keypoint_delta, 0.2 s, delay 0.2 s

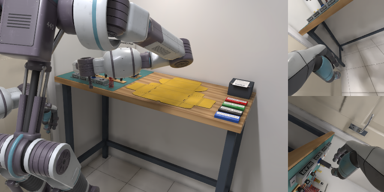R -285 381 1389, 33 16 93, -94 6 33, 25, tips 22 35 153, 33 81 155, 9 80 154. L -442 645 1131, 0 100 0, -19 0 -98, 20, tips 22 -38 153, 30 -78 154, 6 -78 154. Base. Camera 1333, 2 36 93, 100 -6 0

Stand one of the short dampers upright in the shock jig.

R520404533497562481506561480t500500500i500500500 L500500500500499496501499504t500500500i500499500m500500500 B500500500
